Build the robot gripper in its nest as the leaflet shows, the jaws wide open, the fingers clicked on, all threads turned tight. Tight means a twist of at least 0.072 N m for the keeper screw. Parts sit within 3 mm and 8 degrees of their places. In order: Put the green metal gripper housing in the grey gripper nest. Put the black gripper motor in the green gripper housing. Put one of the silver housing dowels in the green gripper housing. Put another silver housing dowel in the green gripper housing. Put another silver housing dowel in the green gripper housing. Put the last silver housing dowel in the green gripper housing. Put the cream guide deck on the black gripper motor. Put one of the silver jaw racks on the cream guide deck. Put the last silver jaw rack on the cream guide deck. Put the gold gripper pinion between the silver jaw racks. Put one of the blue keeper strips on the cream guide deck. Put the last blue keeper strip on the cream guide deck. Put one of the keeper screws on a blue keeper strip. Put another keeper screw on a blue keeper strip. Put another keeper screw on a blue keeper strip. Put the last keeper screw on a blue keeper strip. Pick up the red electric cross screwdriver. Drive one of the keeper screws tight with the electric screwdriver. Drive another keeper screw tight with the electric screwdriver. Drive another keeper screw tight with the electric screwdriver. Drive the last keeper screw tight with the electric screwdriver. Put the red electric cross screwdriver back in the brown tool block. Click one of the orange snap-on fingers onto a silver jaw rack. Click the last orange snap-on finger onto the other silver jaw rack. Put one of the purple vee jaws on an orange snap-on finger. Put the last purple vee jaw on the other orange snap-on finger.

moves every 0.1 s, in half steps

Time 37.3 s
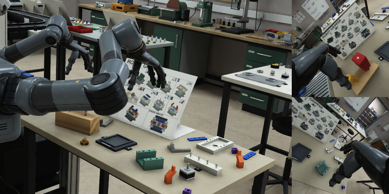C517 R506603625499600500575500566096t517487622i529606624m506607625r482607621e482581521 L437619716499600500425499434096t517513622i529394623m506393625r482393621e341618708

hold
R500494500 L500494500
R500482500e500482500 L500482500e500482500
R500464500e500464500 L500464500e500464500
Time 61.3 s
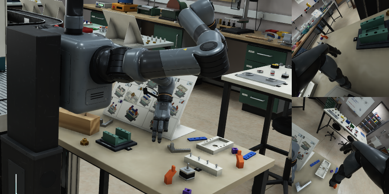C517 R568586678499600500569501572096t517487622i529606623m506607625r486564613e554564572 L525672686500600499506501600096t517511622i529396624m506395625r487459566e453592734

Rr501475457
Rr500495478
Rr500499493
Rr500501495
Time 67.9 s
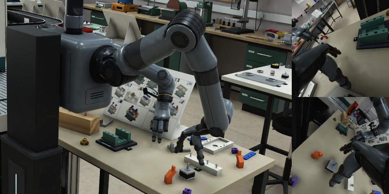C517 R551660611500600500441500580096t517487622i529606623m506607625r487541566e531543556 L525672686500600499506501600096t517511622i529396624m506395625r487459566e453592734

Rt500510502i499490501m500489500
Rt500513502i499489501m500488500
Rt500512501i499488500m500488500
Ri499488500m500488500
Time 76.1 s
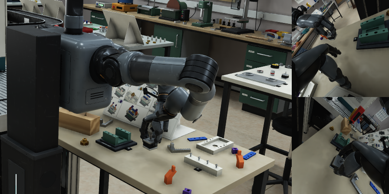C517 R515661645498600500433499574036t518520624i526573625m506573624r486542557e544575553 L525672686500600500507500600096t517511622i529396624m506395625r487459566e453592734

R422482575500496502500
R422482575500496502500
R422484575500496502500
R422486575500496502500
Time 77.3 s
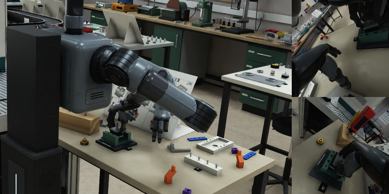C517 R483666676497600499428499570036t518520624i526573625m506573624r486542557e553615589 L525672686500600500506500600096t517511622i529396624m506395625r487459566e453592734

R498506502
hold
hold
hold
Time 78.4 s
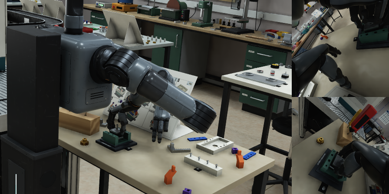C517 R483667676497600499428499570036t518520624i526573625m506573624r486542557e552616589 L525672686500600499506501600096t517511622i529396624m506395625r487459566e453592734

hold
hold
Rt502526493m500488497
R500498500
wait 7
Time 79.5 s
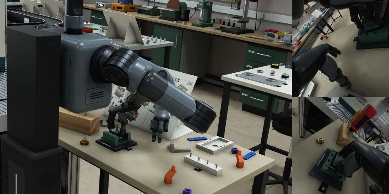C517 R483667676497600499428499570036t517520624i526573625m506573625r486542557e552616589 L525672686500600499506501600096t517511622i529396624m506395625r487459566e453592734

R500500500500498500500
R500502500500498502500
R500504500
R500504498
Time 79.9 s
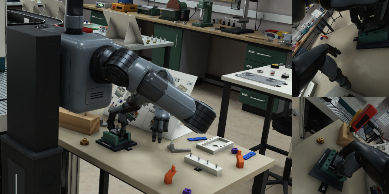C517 R483668676496600499428498569036t517520624i526573625m506573625r486542557e552616589 L525672686500600499506501600096t517511622i529396624m506395625r487459566e453592734

R500504498
R500504500
R500504500
R498504500
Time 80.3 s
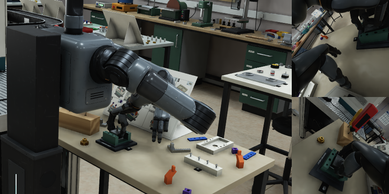C517 R483669676496600499428498569036t517520623i526573625m506573625r486542557e552616588 L525672686500600500506501600096t517511622i529396624m506395625r487459566e453592734

R498506500
R498506500
hold
hold
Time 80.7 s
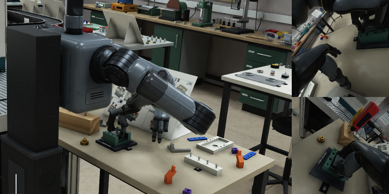C517 R483670676496600499428498569036t517520624i526572625m506573625r486542557e552617588 L525672686500600499506501600096t517511622i529396624m506395625r487459566e453592734

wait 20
R500502500t502521495i499489497m500490497
Rt501508499i500496499m500496499
Rt500499500i500501500m500501500
Rt500499500i500501500
Rt500499500i500502500m500502500
Rt500498500i500502500m500502500
Rt500496500i500505500m500505500r500500501
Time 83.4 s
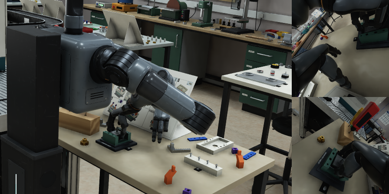C517 R483670676496600499428498569042t517517624i526575625m506575625r486542557e552617588 L525672686500600499506501600096t517511622i529396624m506395625r487459566e453592734

Rt500493500i501506500m500506500r500499505
Rt500496500
Rr500499505
R500498500r500499505
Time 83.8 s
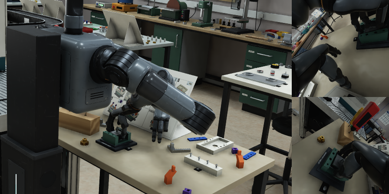C517 R483670676496600499428498569052t517512624i527581625m506581625r487541561e552617588 L525672686500600499506501600096t517511622i529396624m506395625r487459566e453592734

R500492500
R498484500r500499503
R498474500
R500466500r500500501
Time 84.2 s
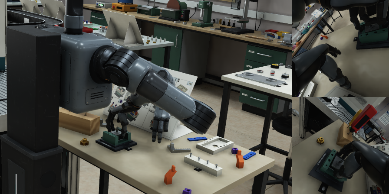C517 R483667676496600499428498569053t517512624i527581625m506581625r487540566e552616589 L525672686500600499506501600096t517511622i529396624m506395625r487459566e453592734

R500462500
R500462500
R500462500
R500462500
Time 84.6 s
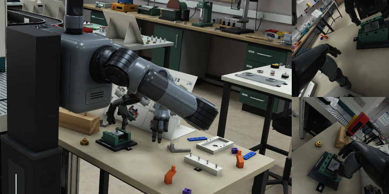C517 R483659676496600499428498569053t517512624i527581625m506581625r487540567e554613590 L525672686500600499506501600096t517511622i529396624m506395625r487459566e453592734

R498476498
R500492500
hold
R500500500
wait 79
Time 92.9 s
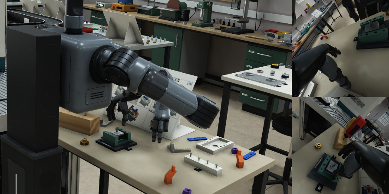C517 R483656676496600499428498569053t517512624i527581625m506581625r487540567e554612590 L525672686500600499506501600096t517511622i529396624m506395625r487459566e453592734

R508494497500502500500 L491496506t500493501i500504501m500502500
R521488490500506498500e507476480 L478490514500502500500t500488501i499510500m500508500
R541486480500512498500e506462456 L457486530500506500500t500484501i499513500m500512500
R562486472500518500500e501452429 L437486546500510500500t500487500i499510499m500512500
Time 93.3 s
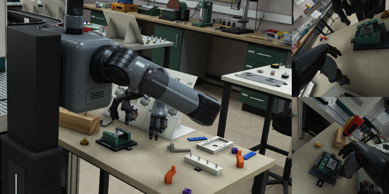C517 R488654674497600499431499572053t517512624i527581625m506581625r487540567e555607585 L520671689500600500508500600080t517500624i528406625m506402625r487459566e449590738

R579488465500522500500e494438410 L423488557500512500500t500488500i499511500m500512500e436478540
R590490459500524498500 L415488560500514502500t500486500i499513500m500512500e431478535
R594492456500526498500 L412490563500514502500t500484500i499513500m500512500e423476532
R594492456500528498500 L410490565498514502500t500487500i499512500m500512500e423482526
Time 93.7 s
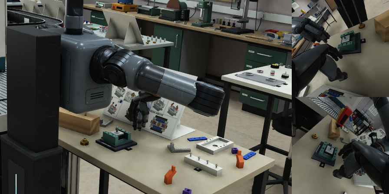C517 R506651665497600500445498584053t517512624i527581625m506581625r487540567e552592565 L503668702500600500518500598049t517484624i527420625m506417625r487459566e433586745

R594492458500528498500 L410490565498514502500t500491500i499512500m500512500e424482520
R594494458500528498500 L410492565500514502500t500492500i499511500m500512500e426478516
R594496458500526498500 L410494565500514500500t500498500i500505500m500511500e425476512
R592496459500526498500 L412492565500514500500t500497500i500504500m500505500e426480507
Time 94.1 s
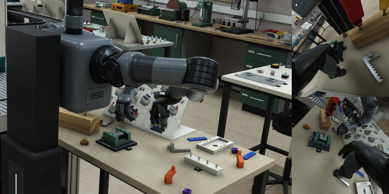C517 R527650657498600500463499593053t517512624i527581625m506581625r487540567e544570554 L483666715500600499528501596025t517474624i525433625m506431625r487459566e416581749

R587498462500524498500 L412492565500514502500t500501500i500501500m500500499
R575504468500522498500 L410494565500514502500t501493498i500504499m500502499r500500499
R555508476500516498500 L410494565500514502500t500499500i500501500m500502500r500501500
R532508486500510498500 L412492565500514502500t500494499i500503500m500503500e437474489
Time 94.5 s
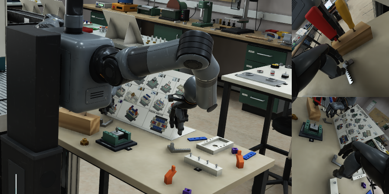C517 R541650650499600500478499597053t517512624i527581625m506581625r487540567e539555554 L467665727501600499536501593020t517471623i525435624m506433624r487459566e400577748

R513506494 L412494565500514502500t501487496i499507498m500506498r500500498e441474486
R504502497 L412494565500516502500t500501500i500499500m500500501r500500501e442480484
L410494565500516502500m500499501r500500501e448482483
L410496565500514502500e450482481
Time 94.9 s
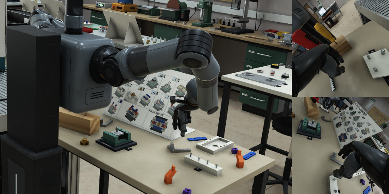C517 R544651649499600500480500598053t517512624i527581625m506581625r487540567e538555554 L445663743500600499547501588015t517468622i525437624m506436624r487460566e387572745

L417498560500512502500e460486483
L428500552500512502500
L450504538500508502500
L470506524502504502500
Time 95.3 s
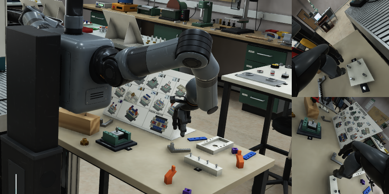C517 R544651649499600500480500598053t517512624i527581625m506581625r487540567e538555554 L430663754500600498554501584020t517471623i525435624m506435625r487460567e380570742

L488504510
hold
L500500500
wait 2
L500506500
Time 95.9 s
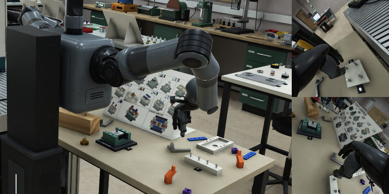C517 R544651649499600500480500598053t517512624i527581625m506581625r487540567e538555554 L428664755499600499555501584020t517471623i525435624m506435625r487460567e379570742

L500512500500502500500
L500520500
L500524498
L500522498
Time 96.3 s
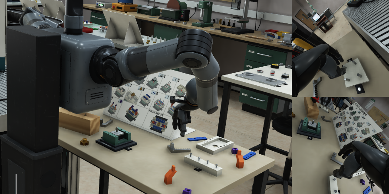C517 R544651649499600500480500598053t517512624i527581625m506581625r487540567e538555554 L428668755499600499555501583020t517471623i525435624m506435625r487460567e381572742

L500514500
L500508500
L498506500
hold
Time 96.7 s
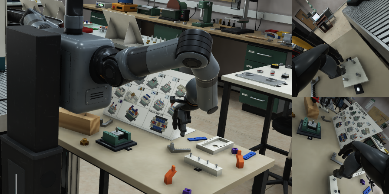C517 R544651649499600500480500598053t517512624i527581625m506581625r487540567e538555554 L428670755499600499555501583020t517471623i525435624m506435625r487460567e381573743

hold
hold
Lt500496500i500504500m500505500
hold
Li500504500m500505500
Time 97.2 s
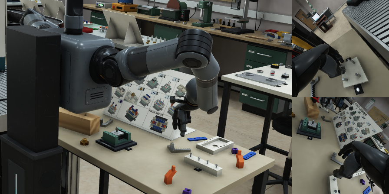C517 R544651649499600500480500598053t517512624i527581625m506581625r487540567e538555554 L428670755499600499555501583013t517468623i525438624m506439625r487460567e381573743

Lt500497500i500504500m500505500
Lt500497500i500504500m500505500
Li500504500m500505500
Lt500497500i500505500m500506499
